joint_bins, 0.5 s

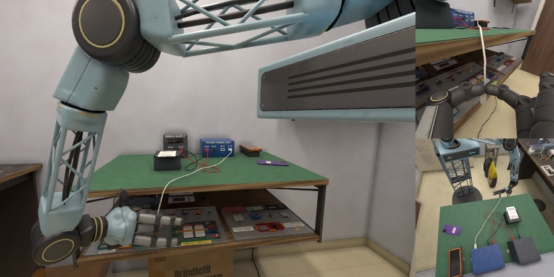R joints -59 89 -1 72 -54 86 -106, 537 349 730, 43 -87 -24, -90 -44 -1, 0, tips 0 -12 158, 30 117 164, 0 9 161, -30 115 164. Torso joints 616. Camera -81 423 1076, 92 -38 -12, -38 -92 1

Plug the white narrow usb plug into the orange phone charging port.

130 119 132 139 128 117 131 1 128 128 128 128 128 128 128 128 128 128 128 128 128
